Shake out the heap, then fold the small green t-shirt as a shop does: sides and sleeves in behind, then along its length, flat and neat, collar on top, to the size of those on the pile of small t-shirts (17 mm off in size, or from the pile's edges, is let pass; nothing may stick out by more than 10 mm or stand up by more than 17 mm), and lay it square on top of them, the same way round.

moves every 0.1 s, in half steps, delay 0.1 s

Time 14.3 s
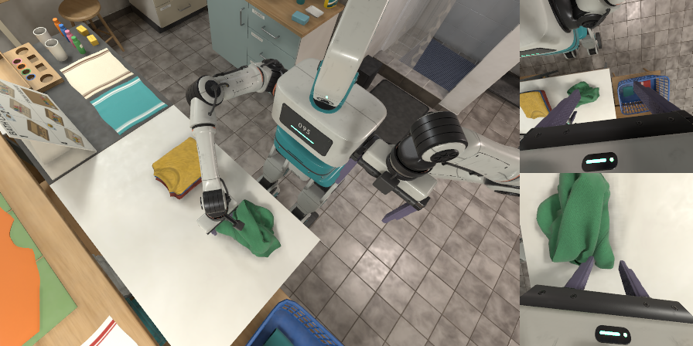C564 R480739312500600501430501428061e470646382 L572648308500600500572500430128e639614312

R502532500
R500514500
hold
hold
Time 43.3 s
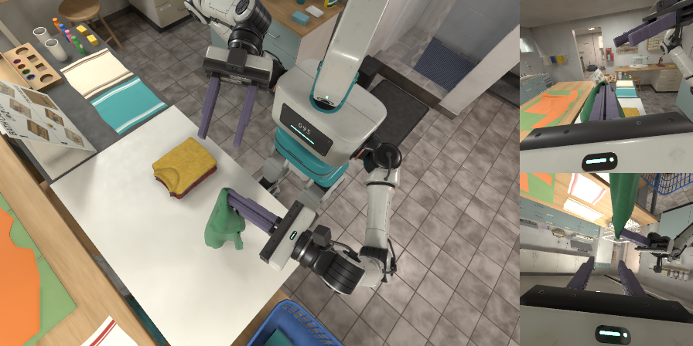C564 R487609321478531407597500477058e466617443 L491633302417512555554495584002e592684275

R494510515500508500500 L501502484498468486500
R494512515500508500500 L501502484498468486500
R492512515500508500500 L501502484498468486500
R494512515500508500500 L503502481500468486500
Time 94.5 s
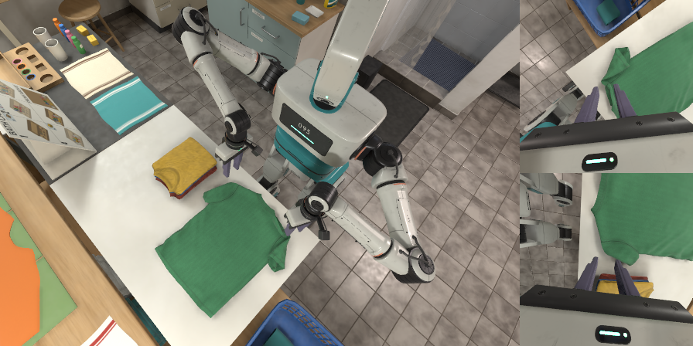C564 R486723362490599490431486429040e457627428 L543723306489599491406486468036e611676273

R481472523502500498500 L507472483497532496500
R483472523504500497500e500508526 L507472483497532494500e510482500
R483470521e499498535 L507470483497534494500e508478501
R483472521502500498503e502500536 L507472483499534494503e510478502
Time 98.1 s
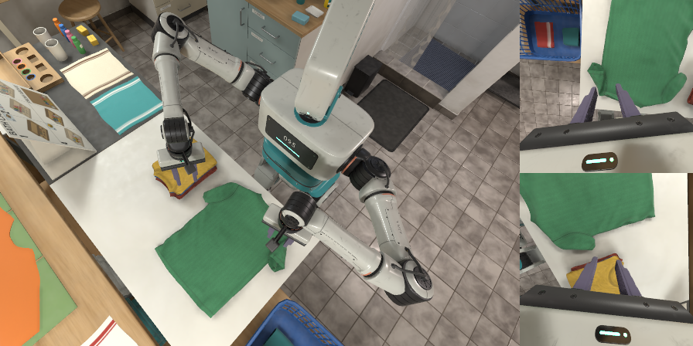C564 R449711343493599492405490470043e443629423 L527707296496600496413498549045e593657262

R466516449496536499500 L475508536502506500500
R468514448496534501500 L477506536502506500500
R467514446494534501500 L479506536502506498500
R465516447494534499500 L477506536502506498500
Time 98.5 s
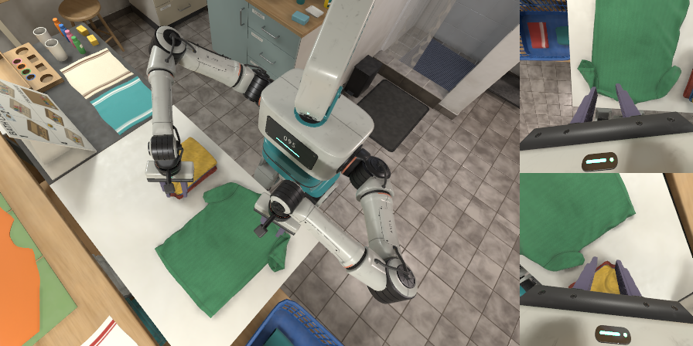C564 R442714331491599491400491497043e442632412 L521708304497600497415499553045e584656263

R468518448494534499500 L474510539502508500500
R474524451496532499500 L463520550502508500500
R481528454496528499500 L451532560502506500500
R483532454493526497500 L445536563502508502500
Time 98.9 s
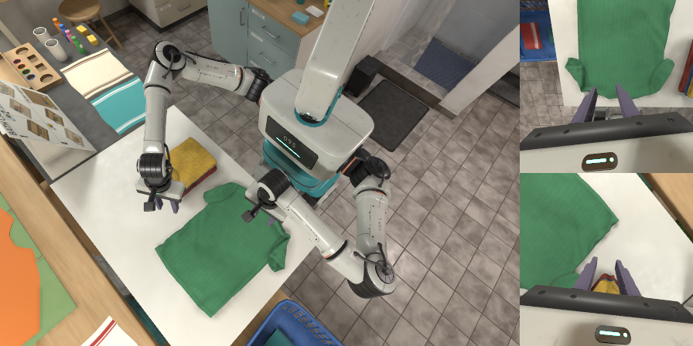C564 R435719320491599491403493522043e443635401 L514711314498600498418500558045e572656265

R483532456493526497500e496534462 L445538565502508502500
R483532454495524497500e496538462 L445538565502508502500
R483532454495524497500 L443536566502508502500
R483532454496526499500 L443536566502508502500
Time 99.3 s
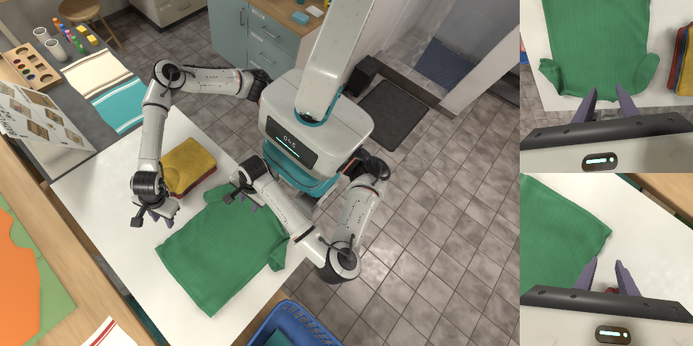C564 R431726310492599489409497541043e443642392 L502720329498600499422499563045e555658272

R483532454496526499500 L445538563502506502500
R483532456493526497500 L445538563502506502500
R483532456493526497500 L445538565502508502500
R483530454495526497500 L445536565503508504500
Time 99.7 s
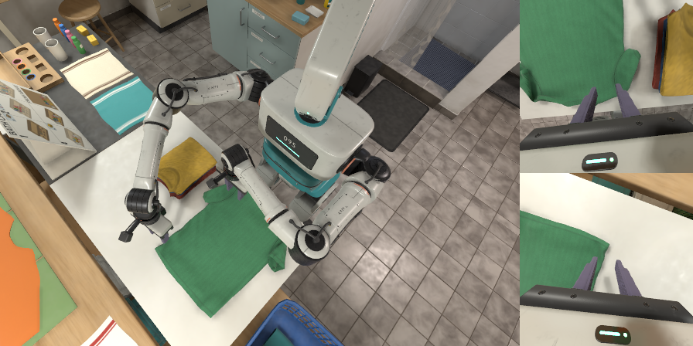C564 R428733300492599488419501559043e445649382 L490728343499600501425498566045e540662283

R485528456496524499500 L450534558502508502500
R492518473498514500500 L467520536502504502500
R497506492498504500500
L500500500
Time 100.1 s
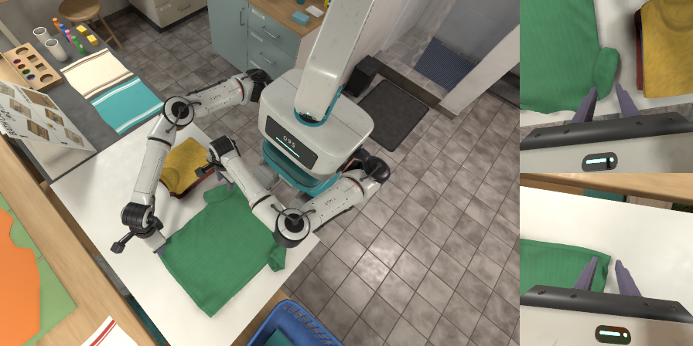C564 R425738293492599487428503570043e449656373 L481734353498600502428497570045e530666294

hold
R500502500 L498504500
R498516502 L497522507
R499530504502500500500 L496542515498500498500
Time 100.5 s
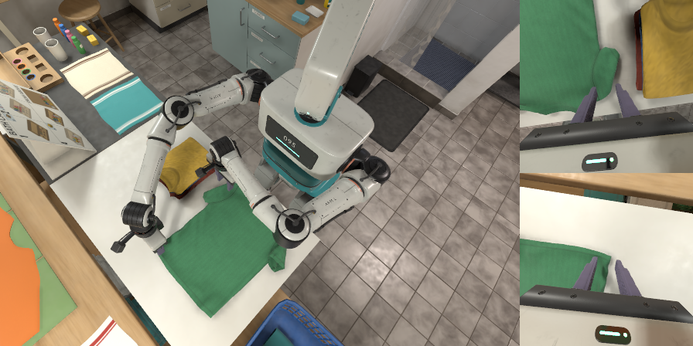C564 R425738293492599486428503569043e448656374 L481735353497600502428497569045e530666293

R499536504502500498500 L497552517495500497500
R499534504502500498500 L496550515495500497500
R501526504 L497536509
R500514500 L501520504
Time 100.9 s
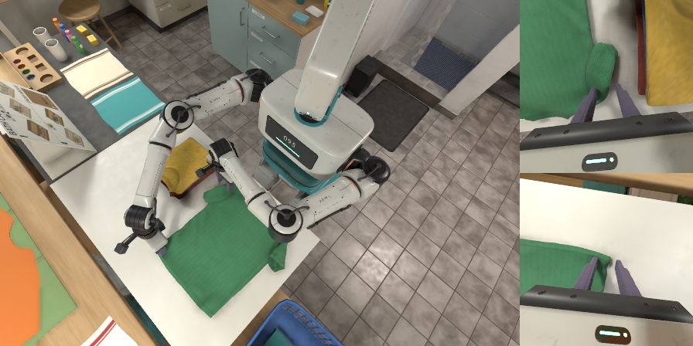C564 R425746294493599488428503569043e448660373 L480746357500600499428500570045e527671298

R500510500 L500512500
R500510500 L500510500
R500508500 L500508500
hold
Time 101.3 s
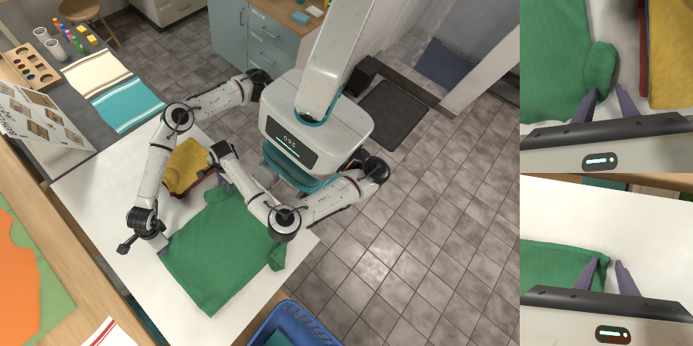C564 R425748294493599488428503569043e448662372 L480748357500600499428500570045e527672298

L500500500
hold
hold
R500504500 L500504500
R500506500 L500506500
R500506500 L500506500
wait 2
R500504500500500500493 L500502500502500500491
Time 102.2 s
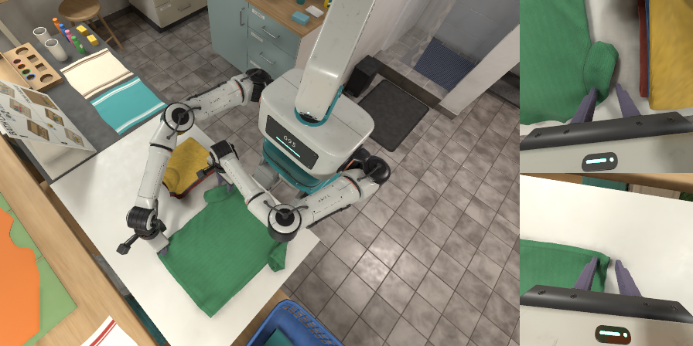C564 R425748294493599487428504569043e448662373 L480749357500600499428500569045e526673299

R500500500500500500486 L500500500502500500484
R502500498 L502500498
R505500495502500502484 L503500495500500500487
R505502495 L505502495
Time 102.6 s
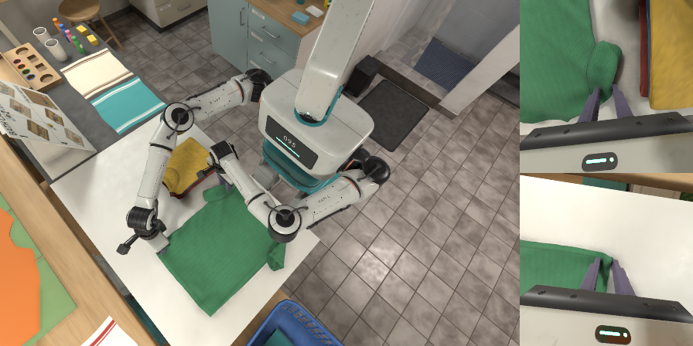C564 R425748294493599487428504569022e448662373 L481748357500600500428500569022e527673298

R505502495500500500490 L505502493500500500490
R505502495500500500490 L505500493500500500490
R505502495500500500497 L505500495500500500496
R505502495 L505502495
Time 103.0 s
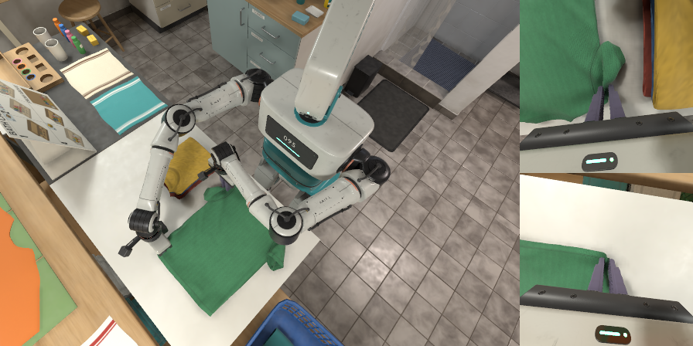C564 R427748292492599488428503569008e449662371 L482748355500600499428500570006e528672297

R505502495500500500495 L505502495500500500495
R505502493 L505502495
R505502493 L505502493
R505502495 L505502493
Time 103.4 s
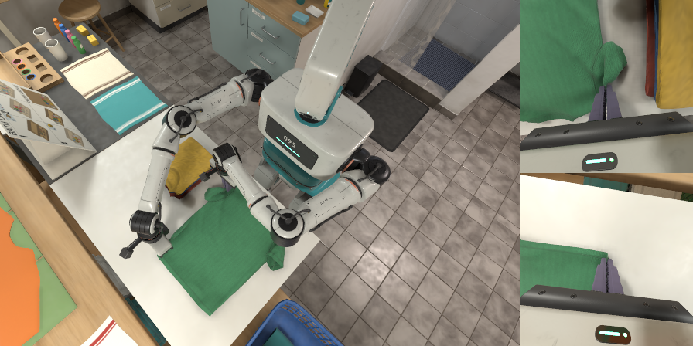C564 R428748291492599488428503569003e450662370 L483748355499600499428500570004e528672296

R505502495 L503502495
L502502498
hold
hold
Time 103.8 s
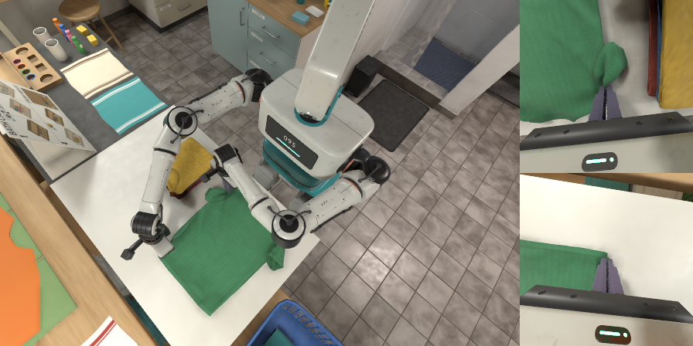C564 R429748291492599488428503569003e451662369 L484748354500600499428500570004e529672295

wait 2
Re491518507
Re486530512
Re486536512
Re489536510
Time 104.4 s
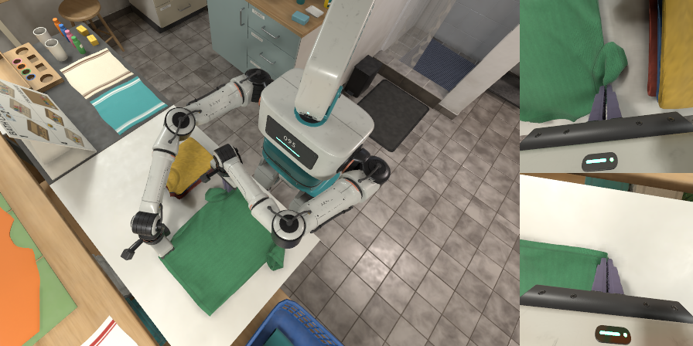C564 R429748291493599488428503569003e449666371 L484748354500600499428500570004e529672295

Re491532509
Re493534507
Re493540507
Re495556507 Le498502500
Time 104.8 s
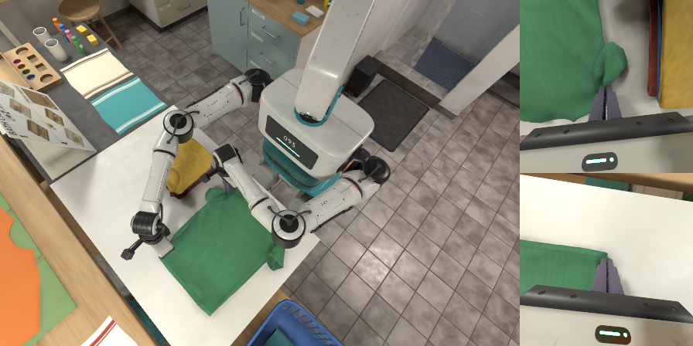C564 R429748291493599488428503569003e448670372 L484748354500600499428500570004e529672295

Re497570507
R494498501501502504500 L504494497502500502500
R499490496502502510500e504508499 L507482493507500505500
R507484491502502514500 L510470488509500509500
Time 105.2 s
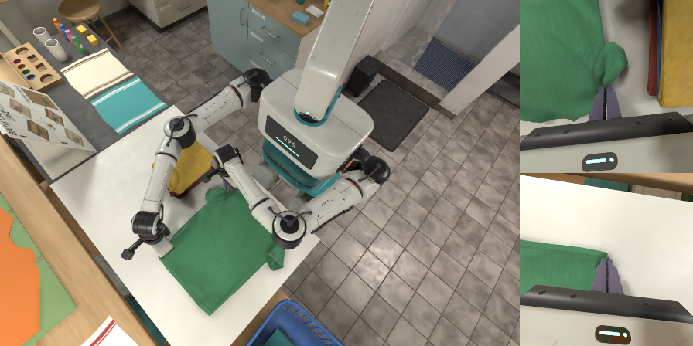C564 R428748291491599488428502570003e447679373 L484748353499600501428498570004e530672294

R511482490502502514500 L514466486509500509500
R509480491502502514500 L518468483509500509500
R510480488502502514500 L519470481509500509500
R514482486504502514500 L523470476509500509500
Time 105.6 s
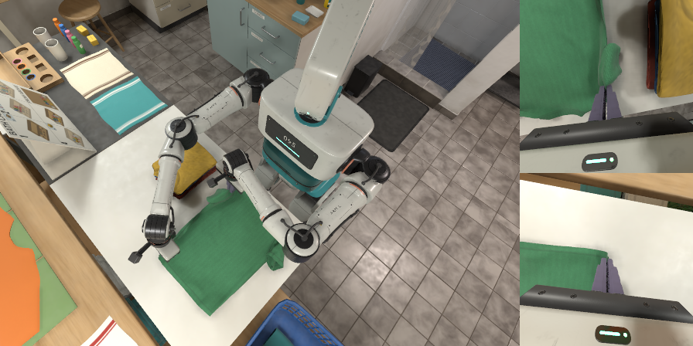C564 R431743288480598490430493571003e449678371 L488740350491599508429488569004e537670285

R516484485504502514500 L525472476509500507500
R514484484502502514500 L526474474509502507500
R514486486502504514500 L526478474507502509500
R516492485502504514500 L526488474507500509500
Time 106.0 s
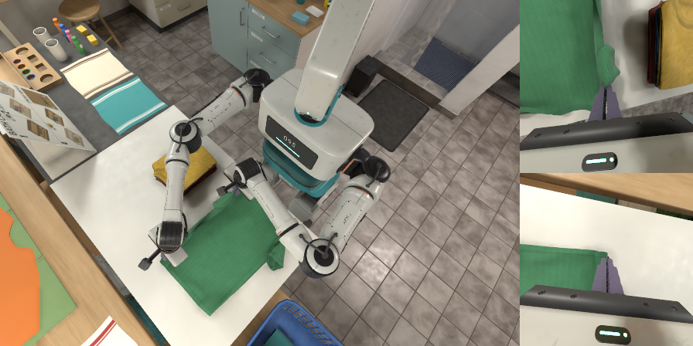C564 R434740285470595493432484572003e453675366 L493734344485598515430479568004e547669276

R518500483502502514500 L526502474509500509500
R516506483502504514500 L526514474509500509500
R516510483502504514500 L526518474509500509500
R516512485502504514500 L526520474509500509500
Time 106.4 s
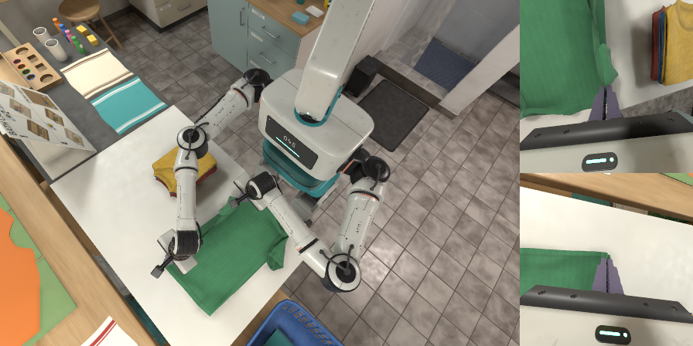C564 R437740282460592495436476573003e459675361 L499735338478595521432469567004e560672267

R512510486502504514500 L523522476509500509500
R510512488502504514500 L521524479507500507500
R511512490502504512500 L517526481507500509500
R509512491502504512500 L514526486509500509500
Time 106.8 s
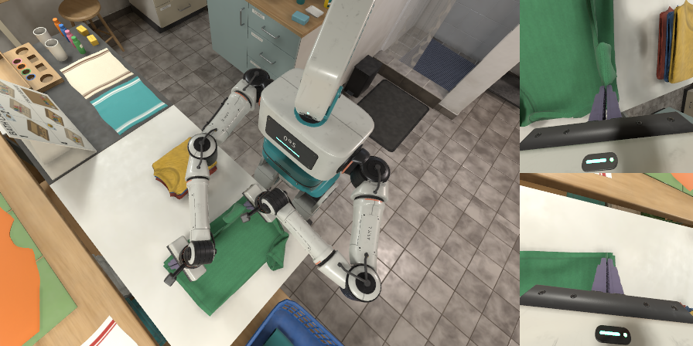C564 R440743279451587498442469575003e467676355 L504740333472592527434461564004e575678262

R509512491502504514500 L512524488509500509500
R505510495502504512500 L509518491507500507500
hold
L500502500
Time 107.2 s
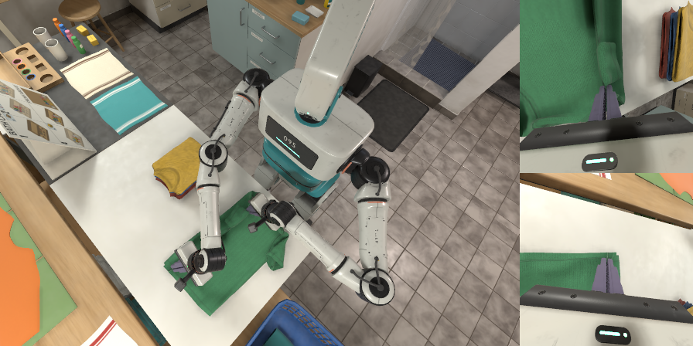C564 R442745277444583501447463576003e475679351 L506744331466588533437453562004e586683261

R500500500
hold
hold
R505502495498500502500 L500500498
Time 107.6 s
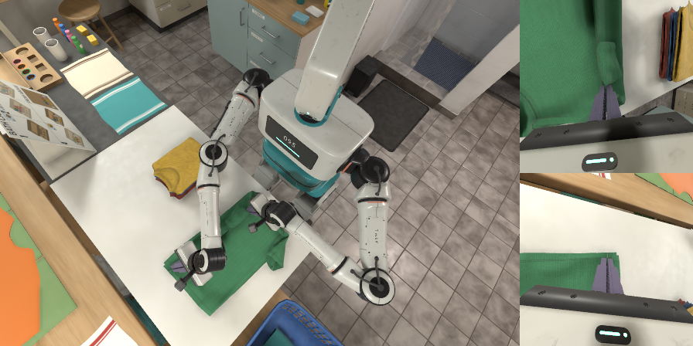C564 R442745277444583501447463576003e475679351 L506745331467588533437453562004e587683261

R509502491 L502502498
R509502491498500502500
R507500495498500502500 L504502497
R504500497 L502502498
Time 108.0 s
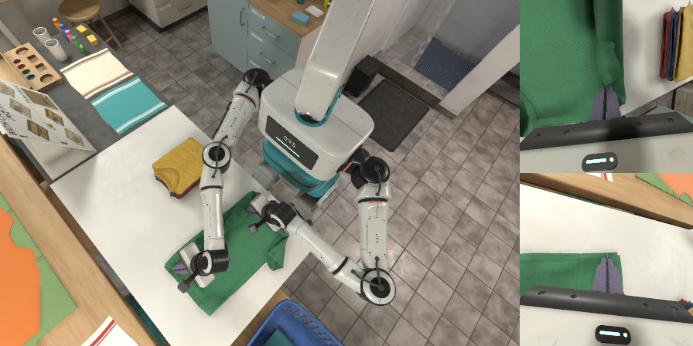C564 R443745276443582500447463577003e477679350 L506745331466588533437453562004e587683261

hold
hold
hold
R500500500500500500510 L500500500500500500510
R500500500500500500509 L500500500500500500509
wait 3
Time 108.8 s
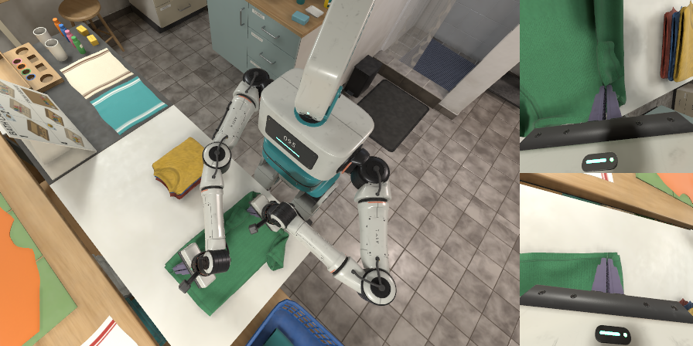C564 R444745275442582499447463577003e478679350 L507745330467588533437453562004e587684261

hold
R500500500500500500511 L500500500500500500513
hold
hold
hold
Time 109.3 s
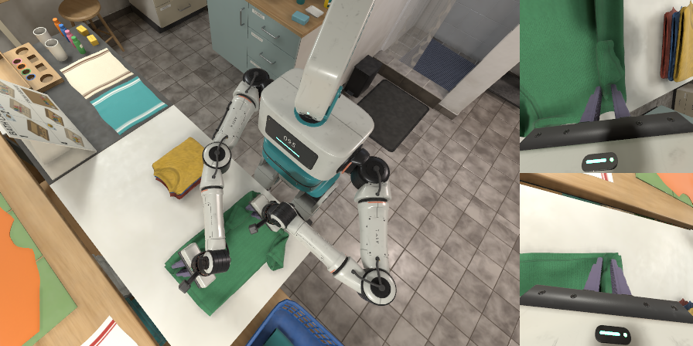C564 R443745275442582500447463577023e478679350 L507745330467588533437453562026e587684261

hold
hold
R502496498496498499500 L504496497
R507490493491496495500 L509486493
R509482493487494494500 L512480488
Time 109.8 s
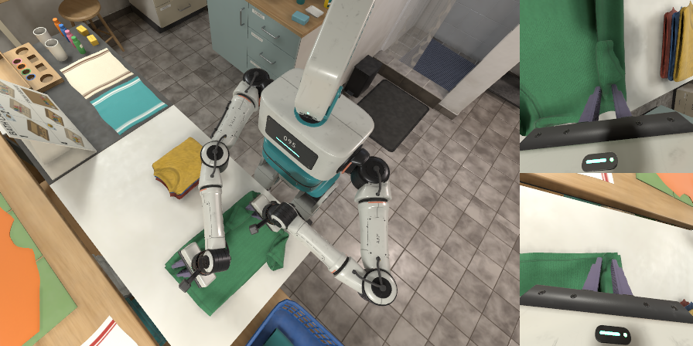C564 R444744275443582497446465577023e476679351 L507744330467588533437453562026e588683261

R513480492487492494500 L514478486e524482496
R513480492487492494500 L514478486e526480496
R513480490487492494500 L516478485
R501472506491494491504 L519468479497500496503
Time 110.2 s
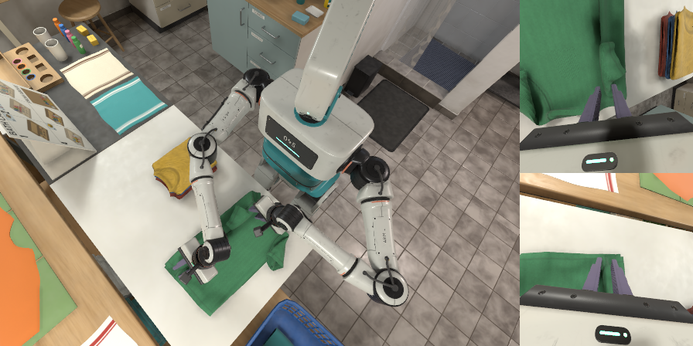C564 R447740273447584485440476577023e467676355 L510739327466588533437453562026e593680260

R485456533494494485500 L525452464491500491500
R474442551497494482508 L527440453488500486506
R470440555499494482500 L528436449485500484500
R472440555499492480512 L530436449485500484503
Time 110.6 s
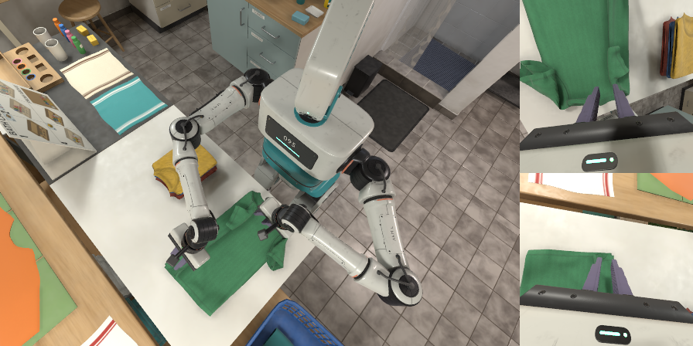C564 R443730280457588479435486574028e454670365 L516728318473593526434462564032e597673260

R472440555499492480500 L532436448485500484500
R470440555499494482504 L530434449485500484503
R472440555501494482500 L530434449485500484500
R479454544501496484500 L524450460488500488500
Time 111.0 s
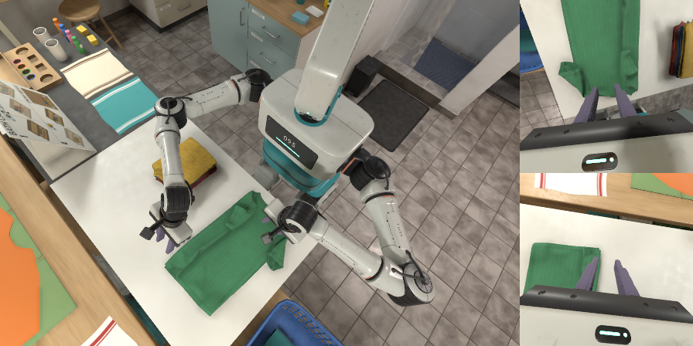C564 R437716292471592475429497571039e442665380 L523714307483597516430477568038e599664261

R489478520501498492500 L511478480
hold
L500500498500500498500
L500500500
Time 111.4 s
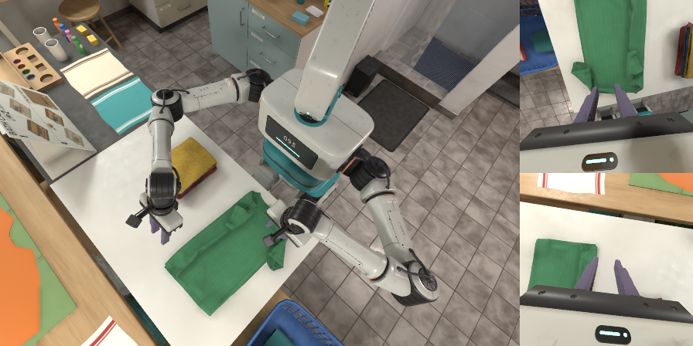C564 R435712296477594475428501569039e439663386 L525709303487598512429482569038e599660261

hold
hold
R530508524496498488500 L480506465496500501503e496498501
R560516549492494475497 L459510432494500499500e486502498
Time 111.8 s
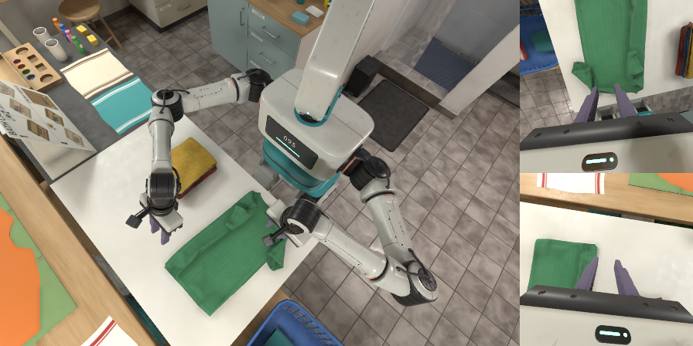C564 R436712297477594475428501569039e439663386 L525709302487599512429483569038e598660261

R566518560489492471500 L451510421492500499500e477506497
R568518560491492469500 L453512418492500499505e478502499
R572518562491494469500 L455512418492500501500
R572518560491494469500 L453510418490500502500
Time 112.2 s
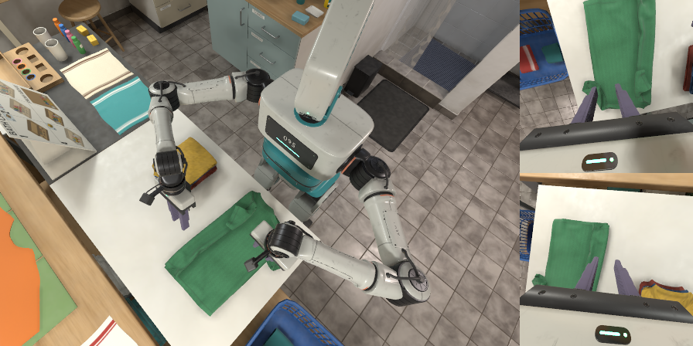C564 R451716310499594467427522565036e432670401 L514712285488599507429487569043e594661261

R570516560491492469496e488528577 L453510418490500500500
R570518558493492469500 L451514421490498502500
R564524547493494471500 L449522431490498502500
R558534533492496475500 L446530442492500501500
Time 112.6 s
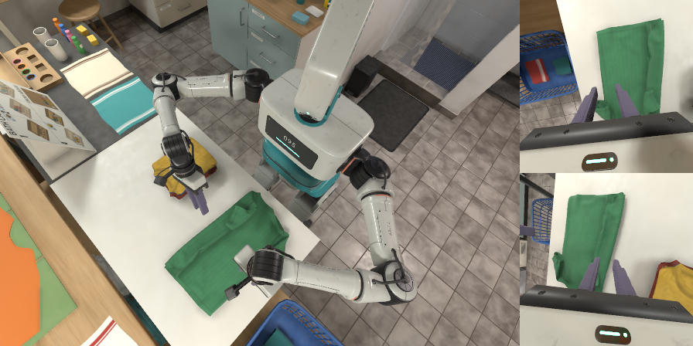C564 R466720322521590461431542559032e430676417 L504715268488599501429491570043e587661261

R553538528492498477500 L441534446492500501500
R553536526492498477500 L441536448492500503500
R553536526493498479500 L441534448492500503500
R553536526493498479500 L441534448492498503500
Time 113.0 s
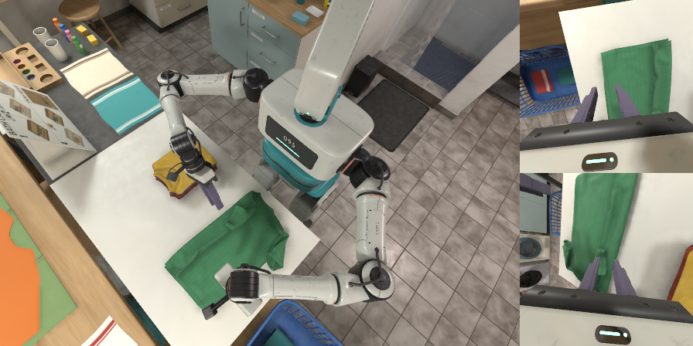C564 R478728329536582456439557555032e430684428 L491722256487599496429494570043e576664263

R553536526493498479500 L441534448492498501500
R548534525493498481500 L446532452494500501500
R532530513496500486500 L465520471496500503500
R516526500 L488506490496500503500
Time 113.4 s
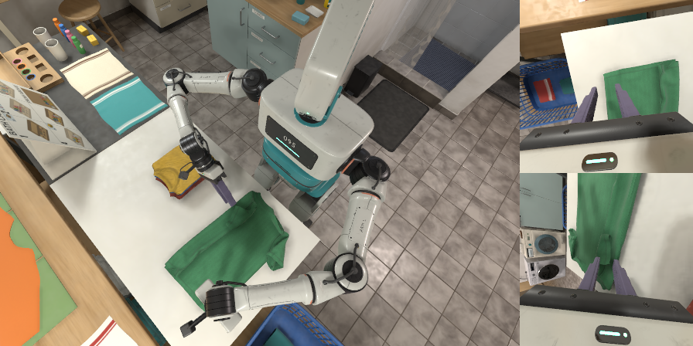C564 R488735334548573452447568551032e433690437 L480729246487599493429496570043e562667267

R509524493
R507522493
hold
hold
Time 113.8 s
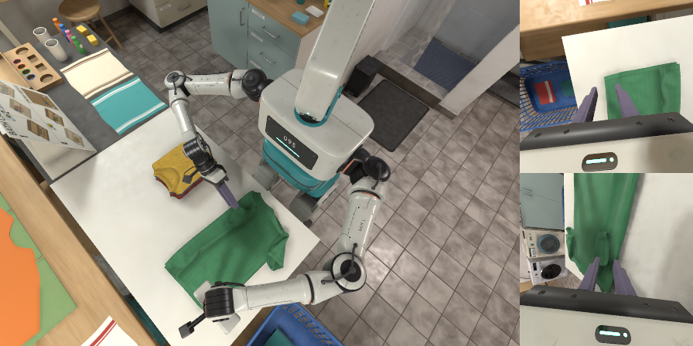C564 R490740333549573452448569551032e433693437 L479729245486599491429497570043e561667267

R500500500
hold
R502500500
R505502495
R511502490
R512502488
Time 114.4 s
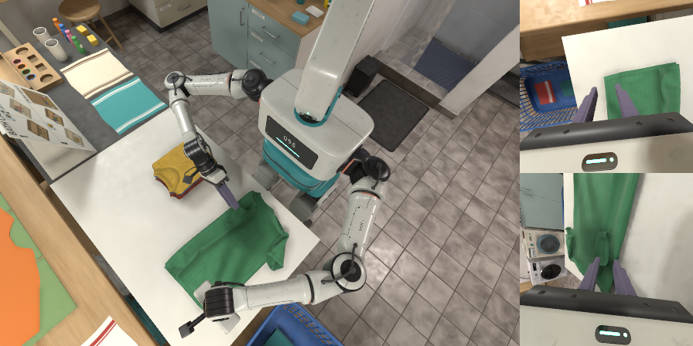C564 R491741332549573452448569551032e433693436 L479729245486599491429497570043e562667267

R512504488
R512504488
R510502488
R507500493
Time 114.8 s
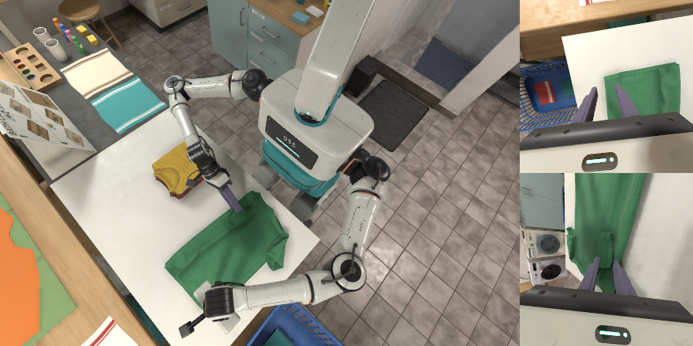C564 R494741330549573452448568551032e433695432 L479729245486599491429497570043e562667267

hold
R500500500
hold
R500500500500500500488
R500502500
R500504500500500500478
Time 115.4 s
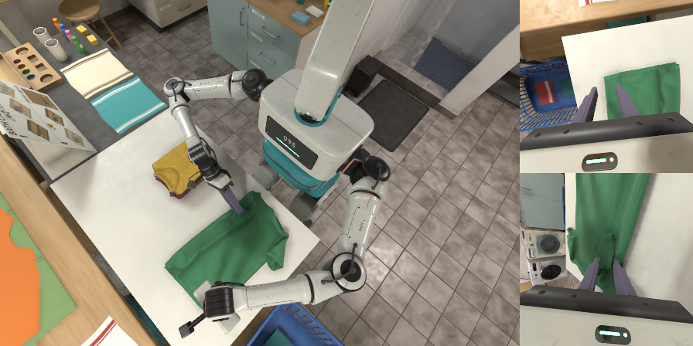C564 R494741329549573452448568551032e433695431 L479729245486599491429496570043e562667267

hold
R500502500500500500495
R500504500500500500495
hold
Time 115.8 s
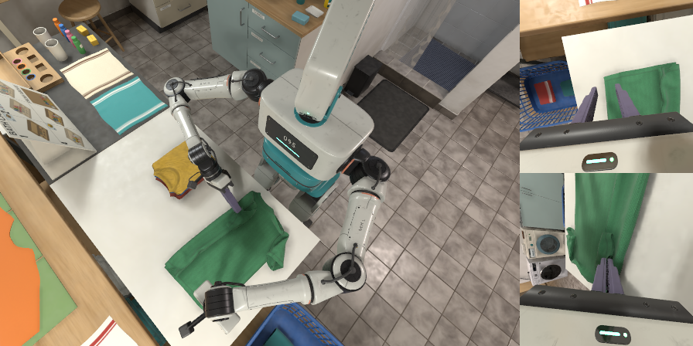C564 R494742329549573452448568551003e433696431 L479729245486599491429496570043e562667267

hold
hold
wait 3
R505490495507498509500e493484467
R511480490517498518500
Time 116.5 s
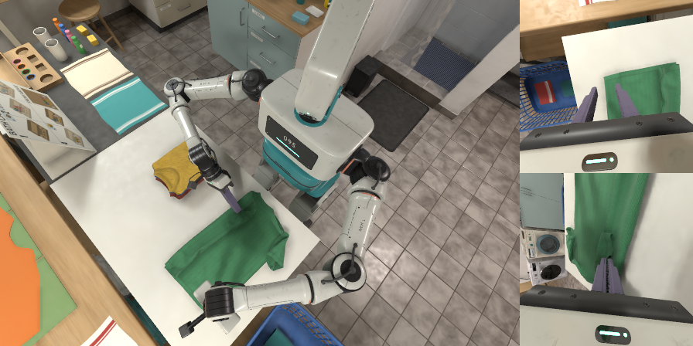C564 R495742329548574453448568552003e433696431 L479729245486599491429497570043e562667267

R512476488521500521500
R512478488522502523500
R518484485524500525500
R523490480524500525500
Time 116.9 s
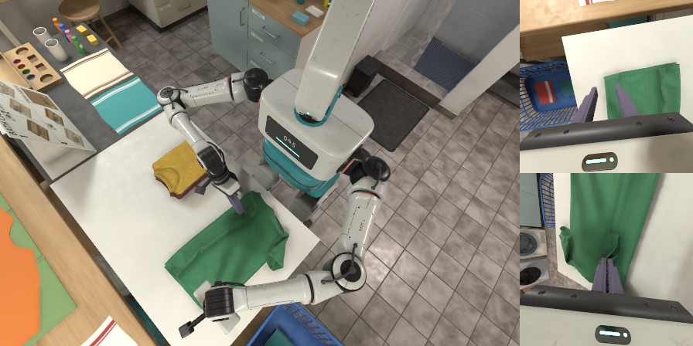C564 R497737326535587466438549561003e432689414 L479729245486599491429497570043e562667267

R525492478524500527500
R525492478524500527500
R527500480526500526500
R529512479526500526500
